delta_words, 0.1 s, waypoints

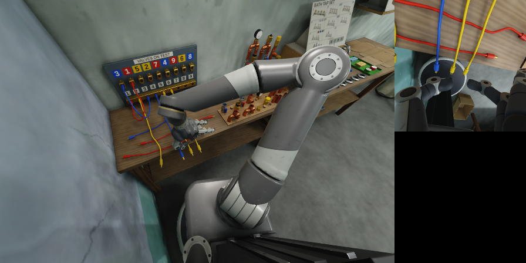R -34 613 355, 18 98 10, 79 -20 58, 28, tips 0 -27 157, 30 123 159, 0 24 160, -30 122 159. Base. Camera 692, 0 83 56, 100 0 0

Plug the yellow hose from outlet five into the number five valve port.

R right 6 down 30 near 21 cw 11 tipleft 1 close 1t500500500i500503497m500500500r500504497
